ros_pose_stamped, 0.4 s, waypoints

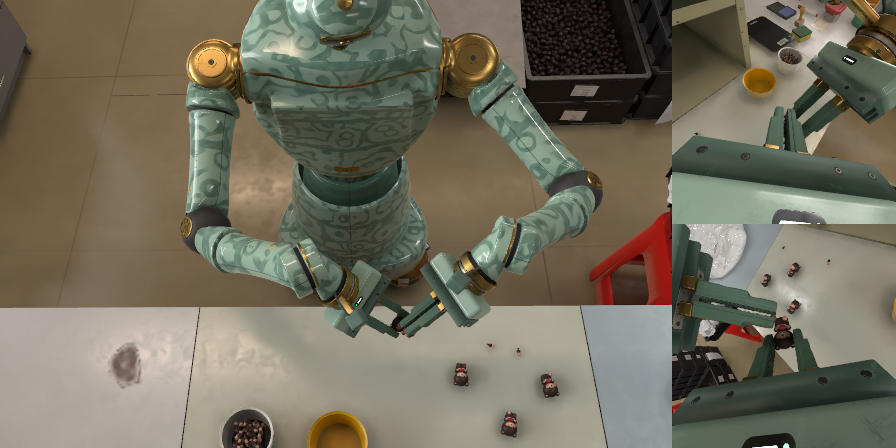R 606 94 929, 16 69 -70, 75 -55 -37, 26. L 624 115 964, 39 -70 -59, -88 -48 -1, 4. Camera 959 45 1908, -49 -5 -87, -2 100 -5
right_pose: {position: {x: 0.6058, y: 0.0939, z: 0.9285}, orientation: {x: -0.851, y: -0.355, z: -0.226, w: 0.313}}
right_gripper: {position: 0.0262}
left_pose: {position: {x: 0.6239, y: 0.1148, z: 0.9642}, orientation: {x: 0.766, y: -0.456, z: 0.392, w: 0.226}}
left_gripper: {position: 0.0039}

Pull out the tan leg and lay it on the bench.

right_pose: {position: {x: 0.6058, y: 0.0939, z: 0.9283}, orientation: {x: -0.851, y: -0.355, z: -0.226, w: 0.313}}
right_gripper: {position: 0.0000}
left_pose: {position: {x: 0.6148, y: 0.1311, z: 0.9922}, orientation: {x: 0.766, y: -0.456, z: 0.392, w: 0.226}}
left_gripper: {position: 0.0000}
